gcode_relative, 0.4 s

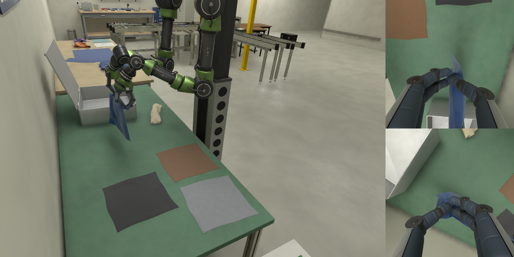R 461 -106 278, 0 0 -100, -64 77 0, 0, tips 0 -5 141, 12 8 145, -12 7 145. L 451 86 278, 0 0 -100, 99 -10 0, 0, tips 0 5 141, 12 -7 144, -12 -8 145. Base. Camera 687 1210 817, -42 -75 -51, -88 47 4

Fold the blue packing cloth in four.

T1 G91 G1 X-6.7 Y-0.3 Z-1.5
T2 G91 G1 X-5.8 Y0.5 Z-1.6
